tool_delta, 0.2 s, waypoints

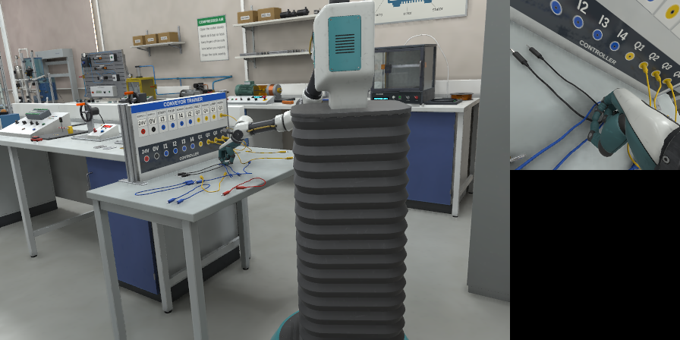R -163 464 1943, -7 99 -8, -71 1 70, 0, tips 17 36 106, 20 49 108, 6 44 69, -9 40 61, -21 40 55. Base. Camera 1256, -1 25 97, 100 6 0

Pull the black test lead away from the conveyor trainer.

R504497460502501495501t501510495i502490492m500500497r500500497l500500498 B500500500
